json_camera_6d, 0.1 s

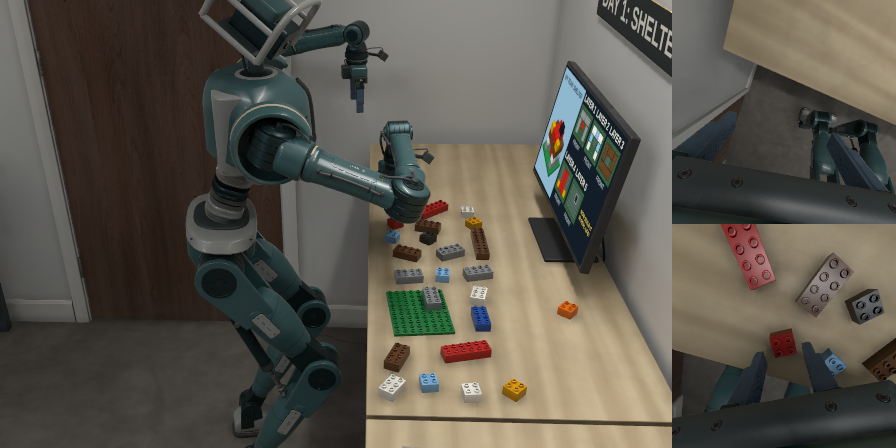R 157 -42 1936, 1 88 47, 49 40 -77, 44. L 63 -368 2234, 2 88 48, 13 47 -87, 110. Base. Camera 934, -1 -88 -47
{"right": {"position": [0.157, -0.042, 1.936], "rotation": [0.872, -0.242, 0.426, 0.490, 0.405, -0.772], "gripper": 0.044}, "left": {"position": [0.063, -0.368, 2.234], "rotation": [0.992, -0.075, 0.104, 0.127, 0.470, -0.874], "gripper": 0.110}, "base": [0.000, 0.000, 0.000]}

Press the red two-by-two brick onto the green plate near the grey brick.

{"right": {"position": [0.157, -0.031, 1.941], "rotation": [0.867, -0.246, 0.433, 0.497, 0.402, -0.769], "gripper": 0.044}, "left": {"position": [0.063, -0.368, 2.235], "rotation": [0.992, -0.075, 0.104, 0.127, 0.470, -0.874], "gripper": 0.110}, "base": [0.000, 0.000, 0.000]}
